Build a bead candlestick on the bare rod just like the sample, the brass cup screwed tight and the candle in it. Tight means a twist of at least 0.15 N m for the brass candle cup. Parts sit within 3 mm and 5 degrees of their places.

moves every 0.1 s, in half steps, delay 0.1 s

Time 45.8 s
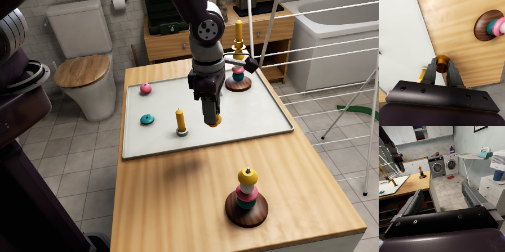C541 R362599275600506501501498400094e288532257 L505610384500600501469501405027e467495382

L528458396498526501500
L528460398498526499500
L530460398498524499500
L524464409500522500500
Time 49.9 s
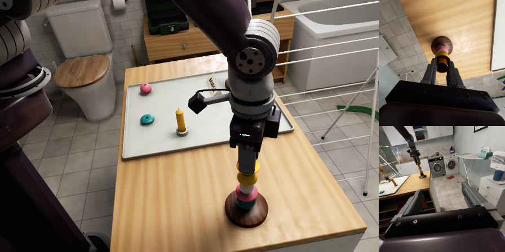C541 R362599275600506501502498400094e288531257 L519605343501600499543500590027e469504359

L497510503501608502500
L496510505500608500500
L494510505500608500500
L496510505500608500500
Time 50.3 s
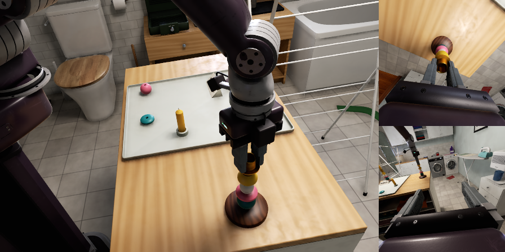C541 R362599275600506501502498400094e288531257 L519605343501600499595500532027e469505359

L496510505502608501500
L496510505502608501500
L496510505500608500500
L496510505500608500500
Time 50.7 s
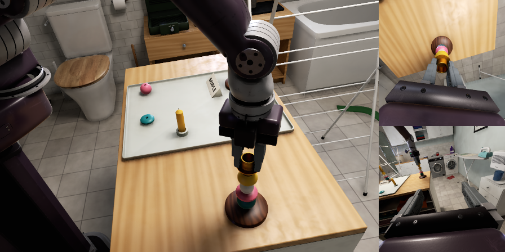C541 R362599275600506501502498400094e288531257 L519606343500600500589499454027e469505359

L499510504500608500500
L499510504500608500500
L499510504500608500500
L499510504500600500500
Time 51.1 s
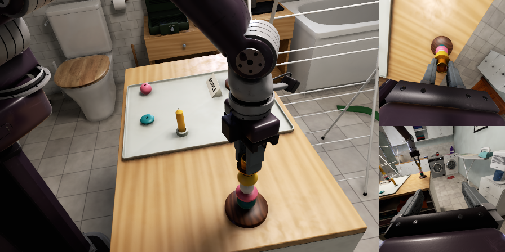C541 R362599275600506501502498400094e288531257 L519606343500600500530500404027e469505359

L499510504500564500500
hold
hold
hold
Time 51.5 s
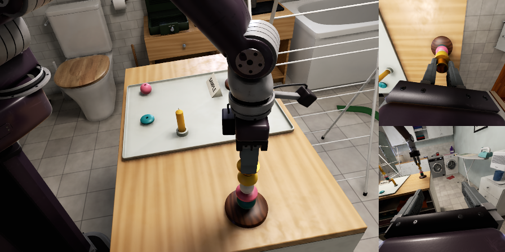C541 R362599275600506501502498400094e288531257 L519606344500600500492500400027e469505359

L499504504
L499500504500500500520
hold
L499498502
hold
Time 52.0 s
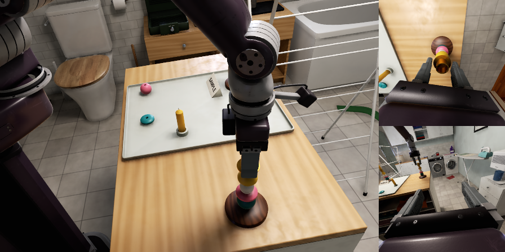C541 R362599275600506501502498400094e288531257 L519606344500600500492500400047e469505359

L498496501500494500500
L499498502500456500500
L499498502500414500500
L499500502500394500500
L499498502500392500500
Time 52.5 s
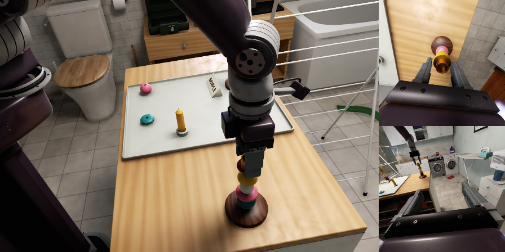C541 R362599275600506501502498400094e288531257 L519606344500600500524500403047e469505359

L498498501500392500500
L498498501500392500500
L499500502500392500500
L499500502499390502500
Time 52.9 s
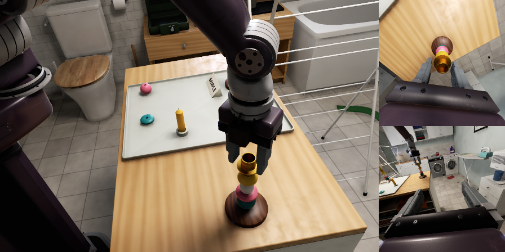C541 R362599275600506501502498400094e288531257 L519606344500600500587500451047e469504359

L499500502499390502500
L499498502500392500500
L499498502502392501500
L498498501500392500500
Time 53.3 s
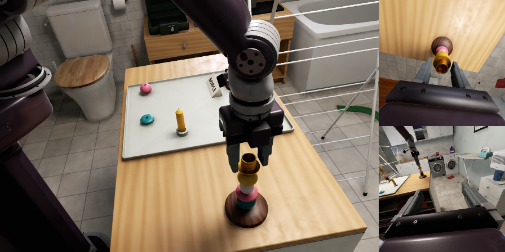C541 R362599275600506501502498400094e288531257 L519606344500600500595500530047e469505359

L498498501500392500500
L499498502500390500500
L499498502500390500500
L499500502500392500500
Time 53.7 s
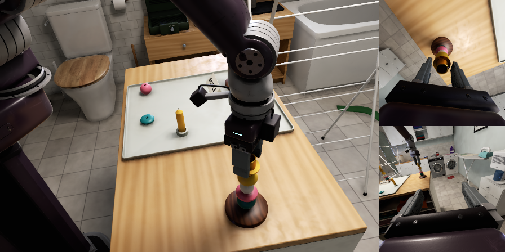C541 R362599275600506501502498400094e288531257 L519606344500600500543500590047e469505359

L499500502500392500500
L498498501500392500500
L498498501500392500500
L499498502500390500500
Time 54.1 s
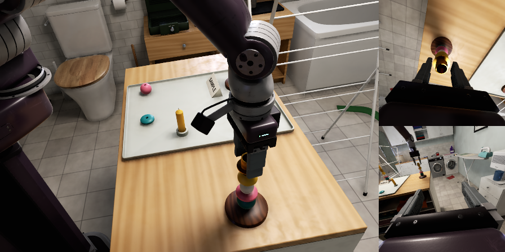C541 R362599275600506501502498400094e288531257 L519606344500600500464500593047e468505359

L499498504500392500500
L499498502500392500500
L499498502500392500500
L499500502500390500500
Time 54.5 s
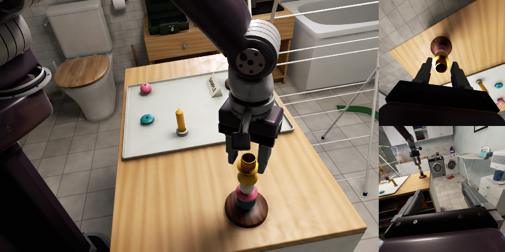C541 R362599275600506501502498400094e288531257 L519606344500600500408500538047e469505359

L499500502500390500500
L499498502500392500500
L499498502501392498500
L498498501501396498500
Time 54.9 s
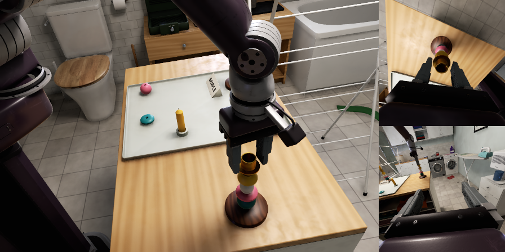C541 R362599275600506501502498400094e288531257 L519606344499600500409499459047e469505359

L498498501500422500500
L499498502500452500500
L501500502500478500500
hold
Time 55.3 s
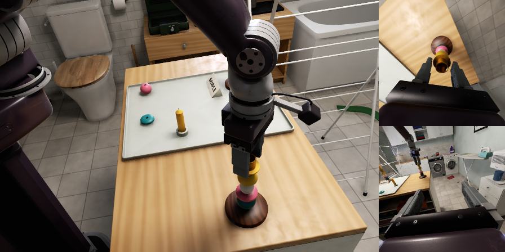C541 R362599275600506501502498400094e288531257 L519606344500600500448500415047e468505359

L499498502
L498498501500500500460
L498498501500500500460
L499498502500502500461
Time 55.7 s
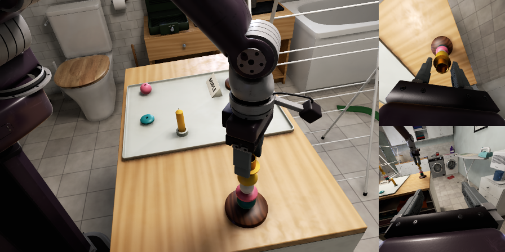C541 R362599275600506501502498400094e288531257 L519606344500600500450500413039e469505359

hold
L499500502500502500500
L499504502500514500500
L499508502500532500500
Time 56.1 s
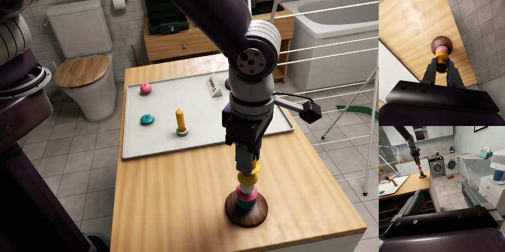C541 R362599275600506501502498400094e288531257 L519606344500600500449500414028e469505359

L499510502500564500500
L499510502498594499500
L500510500498608499500
L500510500500610500500
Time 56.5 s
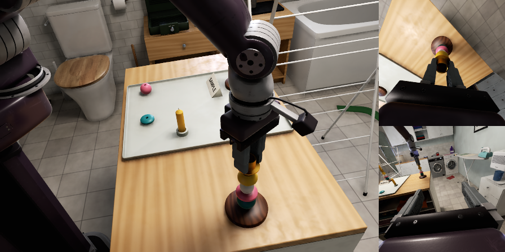C541 R362599275600506501502498400094e288531257 L519606344500600500417500444028e469505359

L498510499499610502500
L498510501499610502500
L498510501499610502500
L498510501499610502500
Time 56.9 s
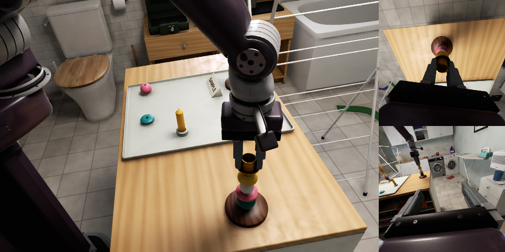C541 R362599275600506501502498400094e288531257 L519606344500600500402500522028e469506359

L498510501499610502500
L498510501499610502500
L496510501500610500500
L496510501500610500500
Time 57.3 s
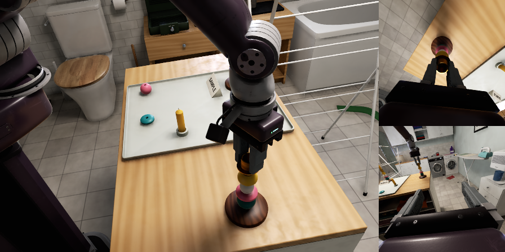C541 R362599275600506501502498400094e288531257 L519606344500600500449500586028e469506359

L498510501499610502500
L497510503499610502500
L495508503499610502500
L495508503499612502500
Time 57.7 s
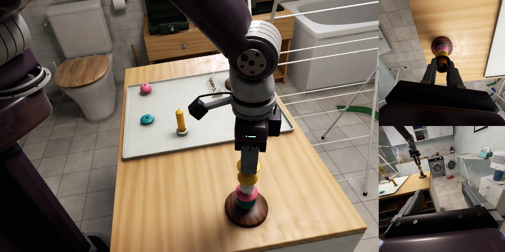C541 R362599275600506501502498400094e288531257 L519606343500600500528500596028e469506359

L497508503499612502500
L497508503499610502500
L497508503500610500500
L497508503500610500500
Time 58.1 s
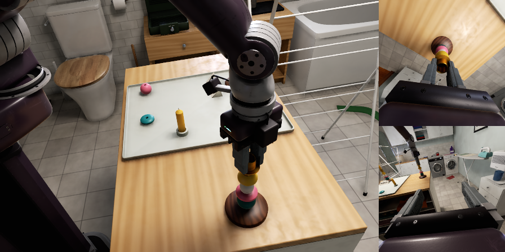C541 R362599275600506501502498400094e288531257 L519606343500600500589500545028e469506359

L497508503499610502500
L499508504499610502500
L499508504500610500500
L499508504500610500500
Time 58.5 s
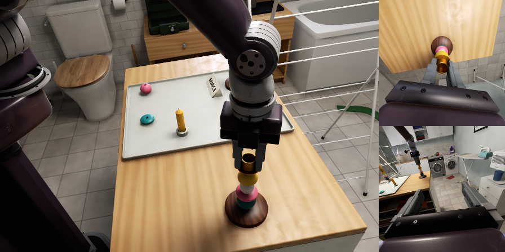C541 R362599275600506501502498400094e288531257 L519606343500600500594500466028e468506359

L499508504500610500500
L499508504500610500500
L499508504499610502500
L499508504499602502500
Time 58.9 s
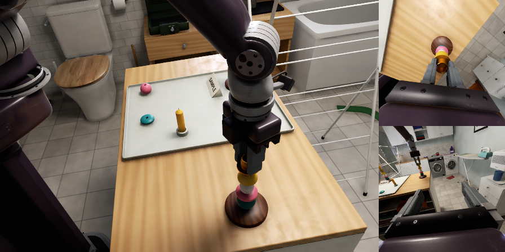C541 R362599275600506501502498400094e288531257 L519606343500600500540500408028e468506359

L499508502500564500500
L499508502500524500500
hold
hold
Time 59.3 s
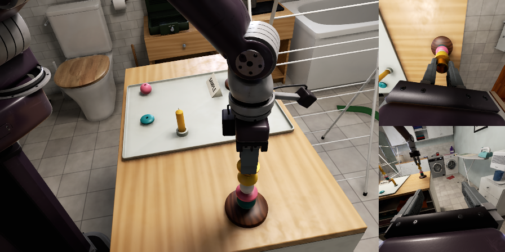C541 R362599275600506501502498400094e288531257 L519606344500600500492500400028e468506359

L499504502
L499500502500500500520
L499498502
hold
hold
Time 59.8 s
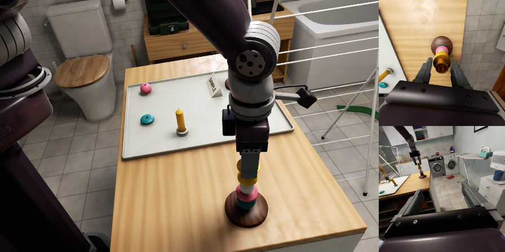C541 R362599275600506501502498400094e288531257 L519606344500600500492500400048e468506359

L499498502500494500500
L499498502500456500500
L499498502500414500500
L499500502500394500500
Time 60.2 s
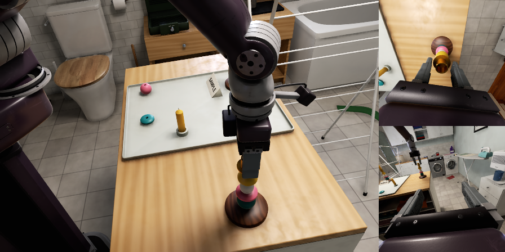C541 R362599275600506501502498400094e288531257 L519606343500600500505500400048e468506359

L499500502500392500500
L499498502500392500500
L499498502500390500500
L497500503500390500500
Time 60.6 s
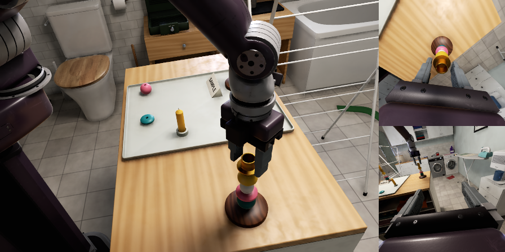C541 R362599275600506501502498400094e288531257 L519606343500600500575500434048e468506359

L498500501500392500500
L499498502500392500500
L499498502499392502500
L499498502499392502500
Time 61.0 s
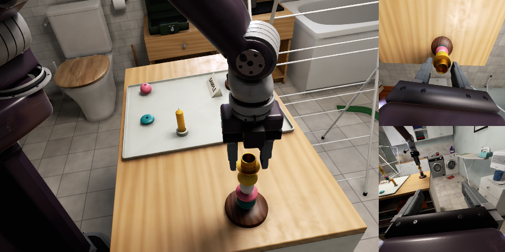C541 R362599275600506501502498400094e288531257 L519606344500600500600500510048e468506359

L499500502502392501500
L499498502502392501500
L498498501500390500500
L498498501500390500500
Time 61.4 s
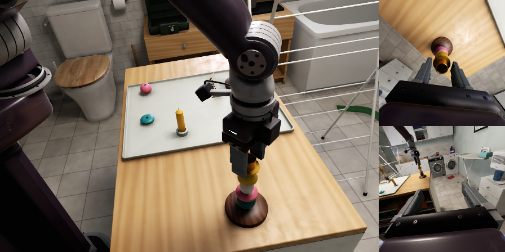C541 R362599275600506501502498400094e288531257 L519606344500600500561500579048e468506359

L499500502500392500500
L499500502500392500500
L499498502500392500500
L498498501500392500500
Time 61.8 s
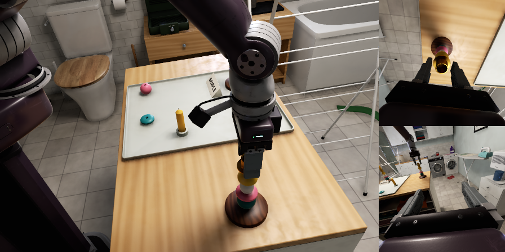C541 R362599275600506501502498400094e288531257 L519606344500600500484500599048e468506359

L498498501500392500500
L499498502500390500500
L499498502500390500500
L499500502500392500500
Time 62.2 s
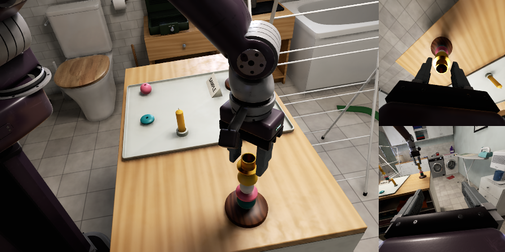C541 R362599275600506501502498400094e288531257 L519606343500600500417500556048e468506359

L499500502500392500500
L499498502500392500500
L498498501500392500500
L498498501500392500500
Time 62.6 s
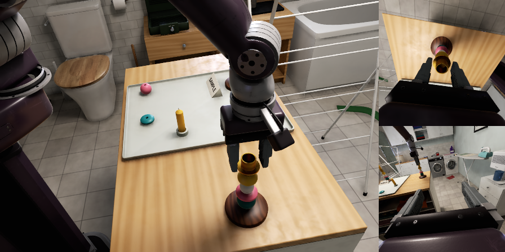C541 R362599275600506501502498400094e288531257 L519606344500600500402500479048e468506359

L499498502502396501500
L501498502500422500500
L502498501500452500500
L499498502500478500500
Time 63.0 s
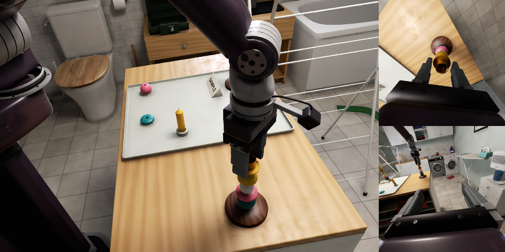C541 R362599275600506501502498400094e288531257 L519606344500600499441499419048e468506360

hold
hold
L499498502500500500460
L499498502500500500460
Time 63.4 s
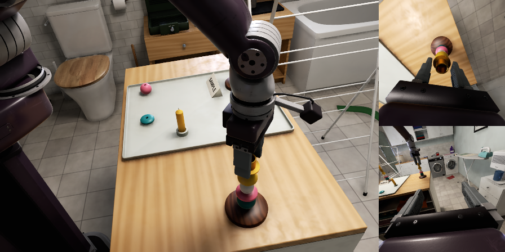C541 R362599275600506501502498400094e288531257 L519606344500600499449499414048e468506360

L499498502500500500464
hold
L499500502500502500500
L499504502500514500500
L499510502498534499500
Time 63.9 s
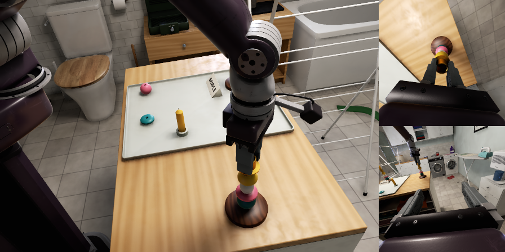C541 R362599275600506501502498400094e288531257 L519606344500600500449499414028e468506359

L499510502498566499500
L499510502500594500500
L499510502500606500500
L499510502500610500500
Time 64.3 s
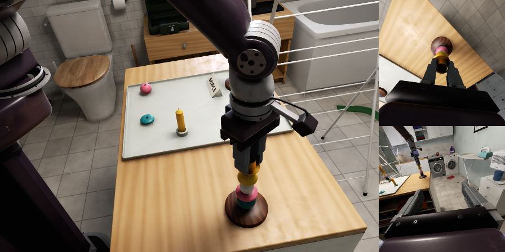C541 R361599275600506501502498400094e288531257 L519606343500600500417500445028e468507359

L499510502500610500500
L499510502498610499500
L499510502498610499500
L499510502500610500500
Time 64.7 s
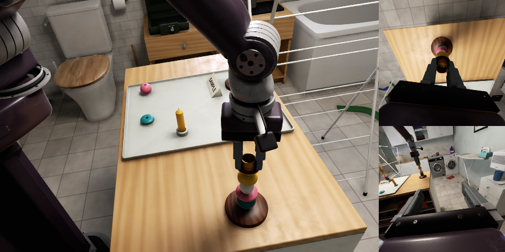C541 R362599275600506501502498400094e288531257 L519606344500600500403500523027e468507359

L499510502500610500500
L499510502500610500500
L499510502500610500500
L499510502500610500500
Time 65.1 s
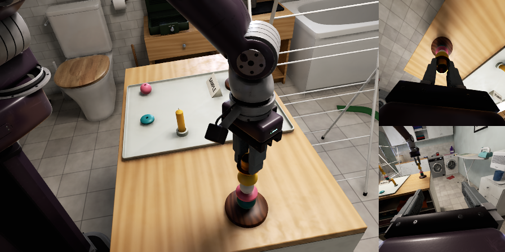C541 R362599275600506501502498400094e288531257 L519606344500600500450500587027e468507359

L499510502500610500500
L499510502498610499500
L499510502498610499500
L499510502500610500500
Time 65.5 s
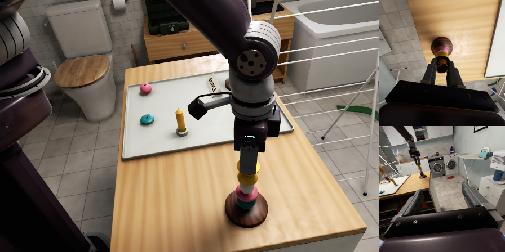C541 R362599275600506501502498400094e288531257 L519606344500600500529500596027e468507359

L499510502500610500500
L499510502500610500500
L499510502500610500500
L499510502498610499500
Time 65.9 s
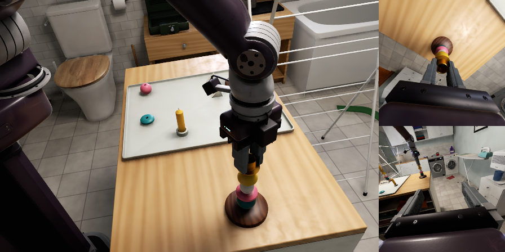C541 R362599275600506501502498400094e288531257 L519606344500600500589500545027e468507359

L499510502498610499500
L499510502500610500500
L499510502500610500500
L499508502500610500500
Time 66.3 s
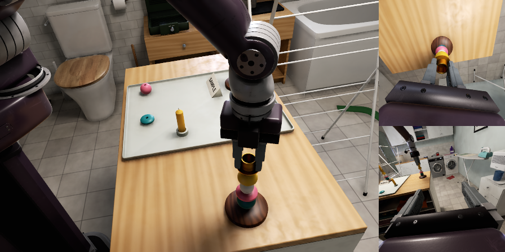C541 R362599275600506501502498400094e288531257 L519606344500600500594500466027e468507360

L499508502500610500500
L499508502498610499500
L499508502498610499500
L499508502498602499500
